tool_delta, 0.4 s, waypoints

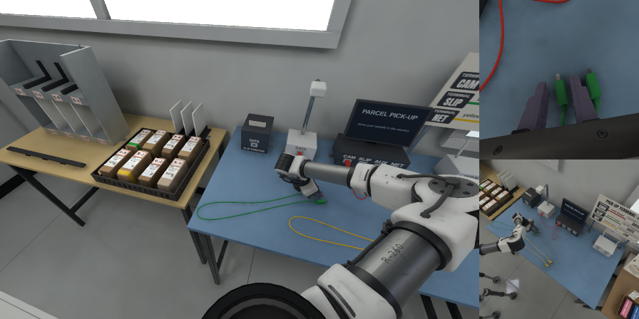R 299 601 452, 67 74 11, 15 1 -99, 28. Base. Camera 628, 0 69 72, 100 0 0

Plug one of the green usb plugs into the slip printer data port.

R500500500500500500482 B500500500
